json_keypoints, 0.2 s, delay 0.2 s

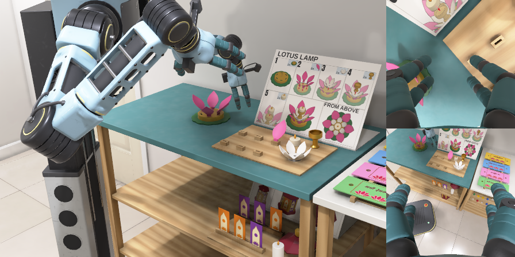R 343 -273 459, 25 78 -57, 96 -26 5, 112, tips 19 -66 131, 19 66 131, -19 66 131, -19 -66 131. L 392 413 135, 16 27 -95, 18 -95 -24, 53, tips 19 35 131, 19 -35 131, -19 -35 131, -19 35 131. Base. Camera 436 -1296 739, -12 91 -38, 99 11 -6
{"right": {"points": [313.7, -366.6, 528.0, 279.7, -255.4, 455.8, 406.5, -290.3, 462.5], "thumb": [18.6, -65.8, 131.2], "index": [18.6, 65.7, 131.2], "middle": [-18.6, 65.7, 131.2], "ring": [-18.6, -65.7, 131.2]}, "left": {"points": [372.4, 380.7, 248.6, 398.4, 378.4, 125.9, 385.1, 448.5, 143.8], "thumb": [18.8, 34.7, 130.8], "index": [18.6, -35.0, 130.9], "middle": [-18.6, -34.7, 130.7], "ring": [-18.6, 34.6, 131.2]}, "base": [0.0, 0.0, 0.000]}

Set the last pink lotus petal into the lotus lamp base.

{"right": {"points": [314.2, -367.0, 527.7, 280.3, -255.7, 455.6, 407.1, -290.6, 462.4]}, "left": {"points": [426.3, 254.5, 211.4, 458.2, 280.6, 92.9, 481.3, 336.9, 134.3], "thumb": [18.8, 34.8, 130.8], "index": [18.6, -35.2, 130.9], "middle": [-18.6, -34.9, 130.7], "ring": [-18.6, 34.8, 131.3]}}
